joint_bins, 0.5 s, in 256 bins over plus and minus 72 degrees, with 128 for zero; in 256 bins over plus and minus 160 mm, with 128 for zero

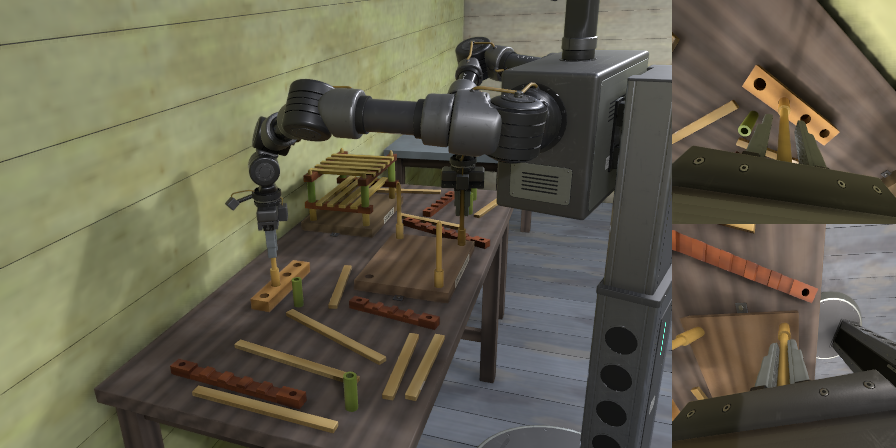R joints 98 17 -115 131 -68 -9 85, 368 -144 127, 0 -1 -100, -90 -43 0, 12. L joints 97 23 -127 62 -62 21 -7, 644 317 126, 0 0 -100, 65 -76 0, 32. Torso joints 763. Base. Camera -342 1257 715, 59 -72 -37, -78 -62 -6

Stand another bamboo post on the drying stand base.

128 128 128 128 128 128 128 0 128 128 128 128 128 128 128 75 128 128 128 128
